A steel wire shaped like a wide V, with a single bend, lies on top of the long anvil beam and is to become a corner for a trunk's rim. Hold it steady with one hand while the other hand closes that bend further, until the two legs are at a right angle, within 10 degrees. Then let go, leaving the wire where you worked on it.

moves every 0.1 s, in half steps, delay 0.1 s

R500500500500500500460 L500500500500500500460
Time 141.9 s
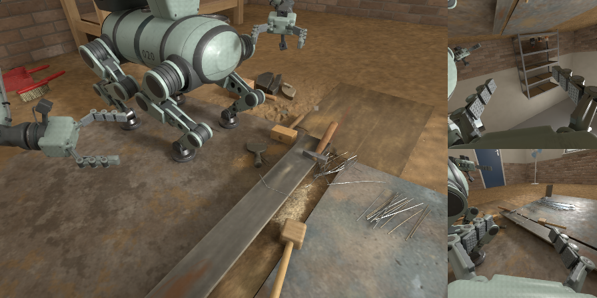C538 R441587374598514513509526404116e366513417 L537556440475515404597504476116e531520577

R507504503502502502460 L503500495499502496460
R519508505507502507460 L511500490500504490460
R540520511517506515500 L523498478503508481500
R564530518528510522500 L535496464503512469460
R581538523535512527460 L543494454502516461460
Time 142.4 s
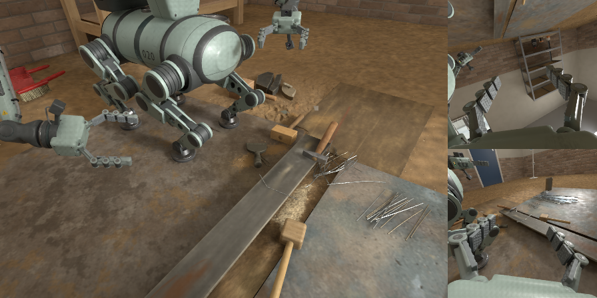C538 R450592376597522511501539408096e366512417 L542555435472520406595490470085e538520572

R591542525538514532460 L548494449503518457460
R596546527540514534460 L550494447505518455460
R597546524540514534460 L550494447505518455460
R595548525540514534470 L552496447503518455460
R594554527540514534500 L552498445502518453471
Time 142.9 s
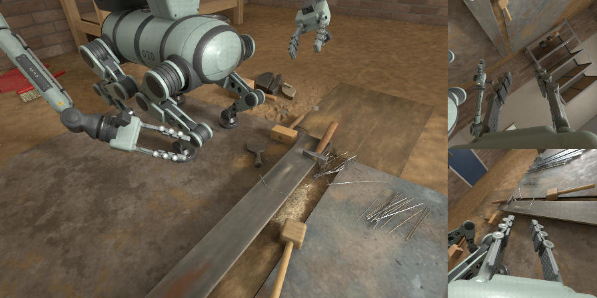C538 R477604383588546512474567431023e373514406 L556554420467535412575453453037e554518555

R591558525538514534500 L550500445505516455500
R587556524538514534500 L548502449505516455500
R585558522538514534500 L550506449503518455500
R587560524538514532500 L550510447503518455500
R585560522534512531500 L550510447503518455500
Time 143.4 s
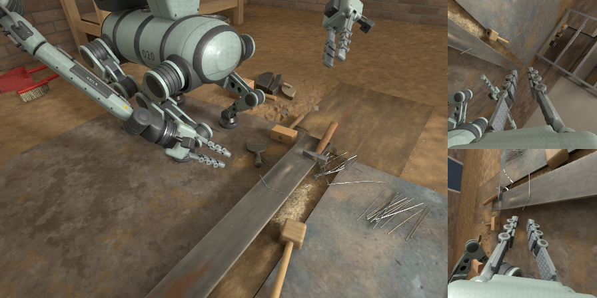C538 R502621391573565522445575464022e401518386 L570555405471551419539429442022e563515536

R581558521529510528500 L550510447503518455500
R566552519522508521500 L550510447503516455500
R548542518 L545510452503514457500
R533532513 L536508462503512467500
R520522511 L526504475502508477500
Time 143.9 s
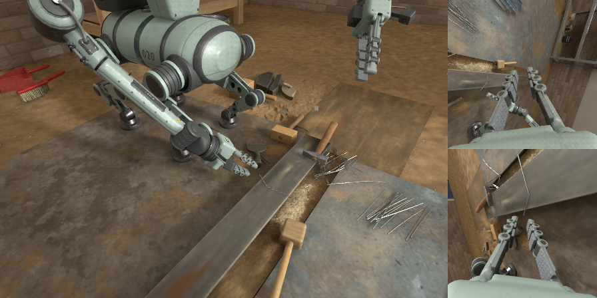C538 R518634396565570529433571479022e426524386 L583558391481562424499423437022e567511518

R509512507 L514502487502504488500
L503500495499500496500
hold
hold
L500500500
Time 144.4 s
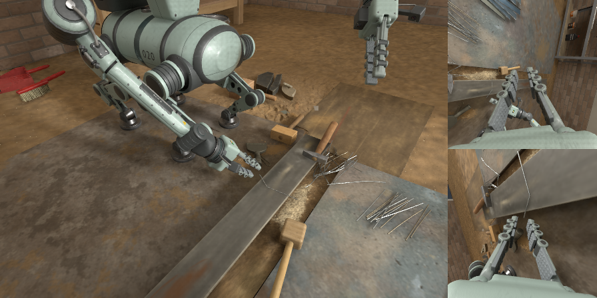C538 R520635396565571529433571478022e428526387 L584558390484564425494423436022e567510516

R502502500
R504506501
R509510505
R513518508
R517522507
R517522507
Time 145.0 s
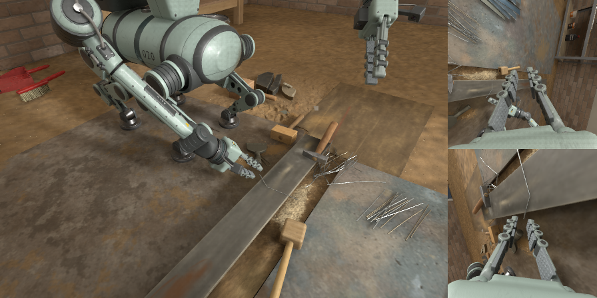C538 R522639397565571529433571478022e432529391 L584558390484564425494423436022e567510516

R515518508500500500478
R511512506
R506506501
R502502500
hold
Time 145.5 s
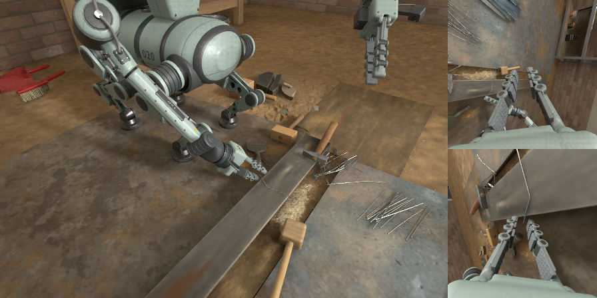C538 R525642399565570529433571479022e436531395 L584558390484563425494423436022e567510516

hold
hold
hold
hold
R500494500
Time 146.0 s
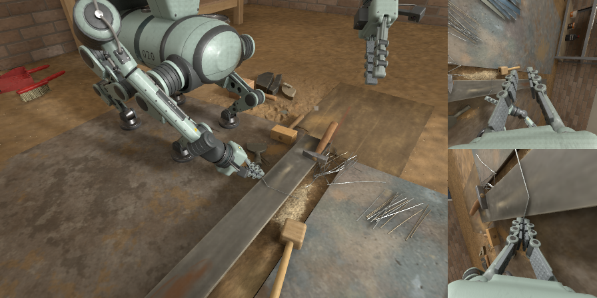C538 R525642399565570529433571479001e436531394 L584558390484563424494423436022e567510516

R500484498
R499468496498500500500
R501456492496496499500
R515446479483486495500 L500504498
R530442463466476491500 L499508494
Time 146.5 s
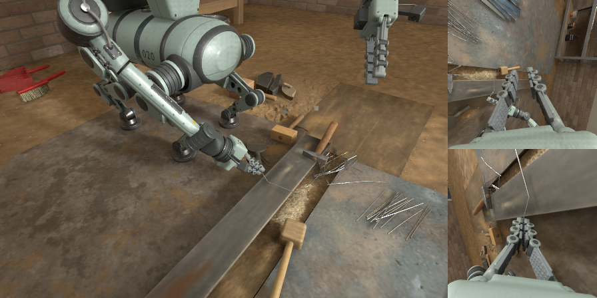C538 R525634397565571528434570474001e432524385 L584558390484563424494423437022e567510516

R539442455460472490500 L498516490
R541446453460472490500 L498522486
R541448455458472491500 L495526485
R541448453458470489500 L497526484
R541446453458470489500 L495528483
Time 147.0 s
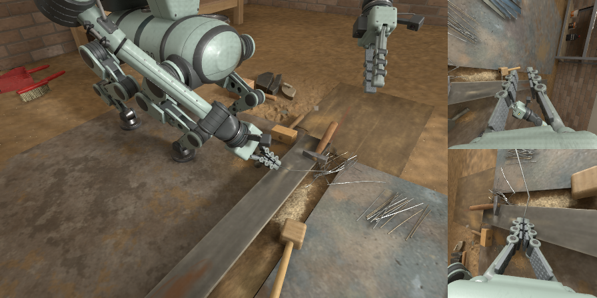C538 R536619385565574516452557433001e439510372 L584564386483563425494423437022e565512511

R541446455458472489500 L495528483
R541448455458472491500 L495528483
R541450455460472490500 L497528482
R539452455462474490500 L497526484
R532456462464476492500 L498522486
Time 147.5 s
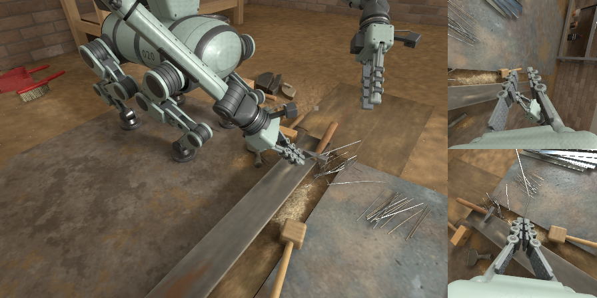C538 R547604372570571505480527406001e449495365 L582572381483563425494423437022e561514504

R524468474473484494500 L498516490
R515482483485490496500 L499510494
R507492493493496497500 L500504498
hold
R500500500500500500500
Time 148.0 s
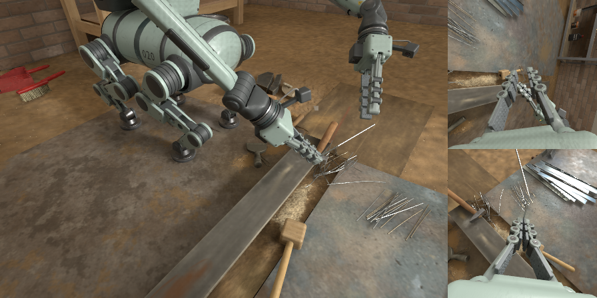C538 R552598366573569501491510401001e453490364 L582575379484563424494423437022e560515502

hold
R500500500
hold
L499504496
L500508490
L497512484
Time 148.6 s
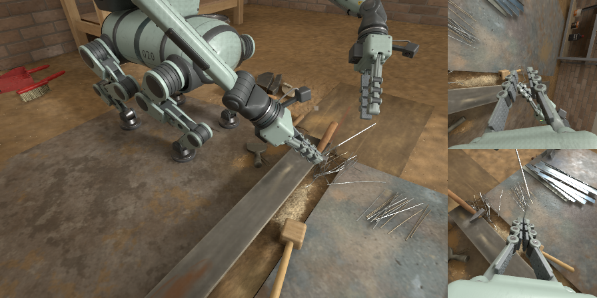C538 R552598366572569501491510401001e453491364 L582575379484564425494423436022e559515500

L496518478
L498520476
L496518478500498500478
L498512486
L499508492
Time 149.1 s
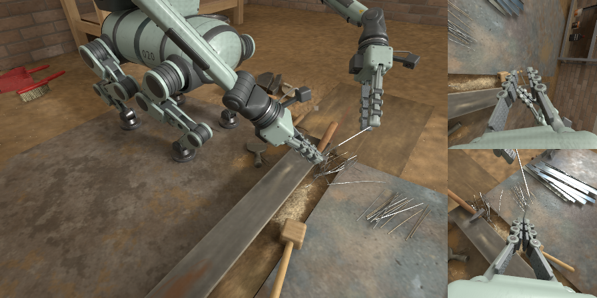C538 R552598366572569501491510401001e453491364 L581580373484563424495423437022e555515492

L499502496
hold
hold
hold
hold
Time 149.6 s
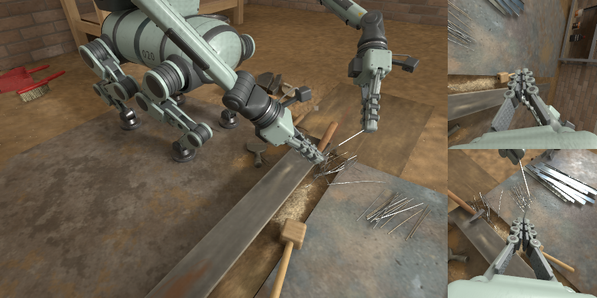C538 R552598366573569501491511401001e452491364 L581581373484564424495423436001e555515491

L502498500500500500500
hold
hold
R498502500500500500513
hold
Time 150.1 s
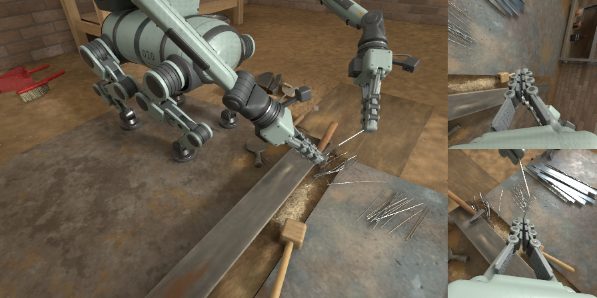C538 R552598366573569501491511401001e452491364 L581581373484564425494423436001e555515491

hold
hold
hold
hold
R502498502
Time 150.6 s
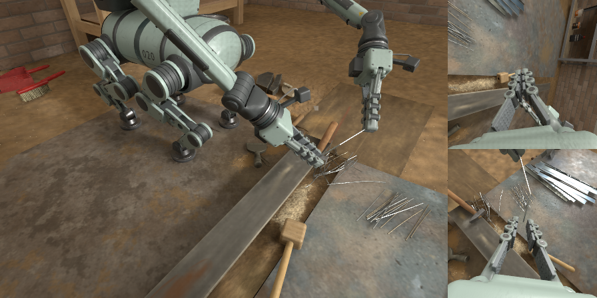C538 R552598366573569501491511401019e452491364 L581580372484564424495423436001e555515491

R505498505498504500500e535474500
R507498503496512499500e560456504
R508494497491524497500
R507492495488532498500e568466519
R509490494486540498500e552488522
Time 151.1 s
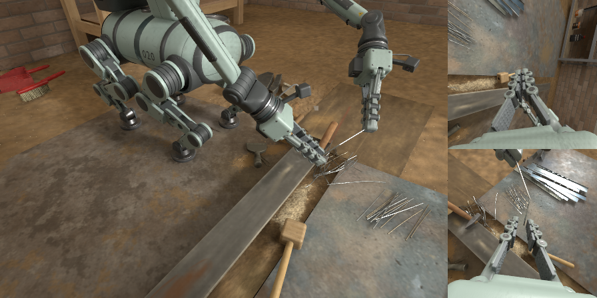C538 R554596367573567485475505403019e466482367 L581580372484564424495423436001e555515491

R510492498485544496500e538510524
R510492500483546497500e527530526
R511492502484546499500e515546528 L500500500
R511492502485546496500e512558533
R510492500487546494500e511564539
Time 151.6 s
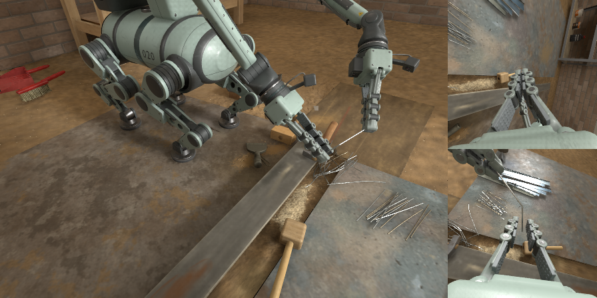C538 R557594367560560446437493423019e473491374 L581580372484564424495423436001e555515491

R508494501496542488500e497560533
R504496499509536478500
R500498498517532471500
R502498500521528468500
R502500500523526468500
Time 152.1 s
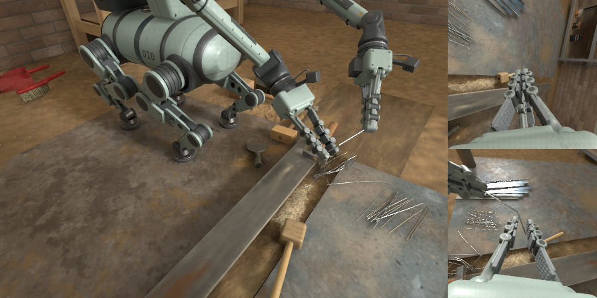C538 R558593367549555433415514450019e471502379 L581580372484564424495423436001e555515491

R502500500525526467500
R502502502525526467500
R507502505525528465500
R509500505524530463500
R509498505526530463494
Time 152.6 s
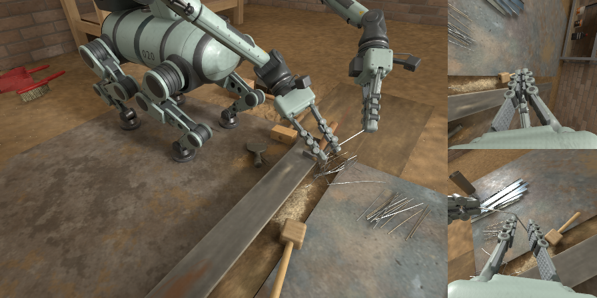C538 R559594368549555433415548477023e467508381 L581580372484565425492424436001e555514491

R511498504528530463500e493516509
R511498504528532461500e496516511
R511496504526532461500
R511496504526532463500
R511494502526530463500
